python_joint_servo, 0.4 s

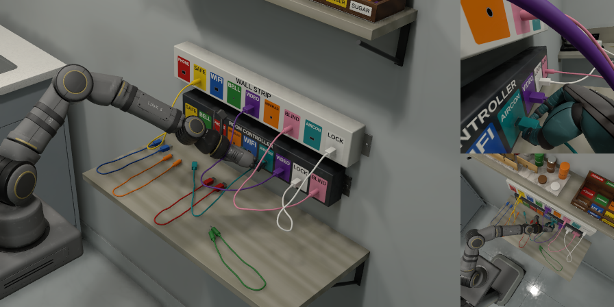R joints -17 51 -48 89 -16 3 125, 643 -240 141, 77 0 -64, -4 -100 -4, 5, tips 12 26 104, 14 50 105, 5 37 54. Torso joints 574. Base. Camera -461 -1205 1139, 60 58 -55, 71 -70 3
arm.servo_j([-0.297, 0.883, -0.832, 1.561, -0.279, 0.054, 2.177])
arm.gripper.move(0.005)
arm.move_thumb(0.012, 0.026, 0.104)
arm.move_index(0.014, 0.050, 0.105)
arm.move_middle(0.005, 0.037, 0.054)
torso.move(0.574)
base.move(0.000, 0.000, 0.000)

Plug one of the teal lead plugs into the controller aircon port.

arm.servo_j([-0.293, 0.883, -0.826, 1.553, -0.278, 0.058, 2.176])
arm.gripper.move(0.000)
arm.move_thumb(0.016, 0.039, 0.100)
arm.move_index(0.015, 0.038, 0.101)
arm.move_middle(0.005, 0.038, 0.053)
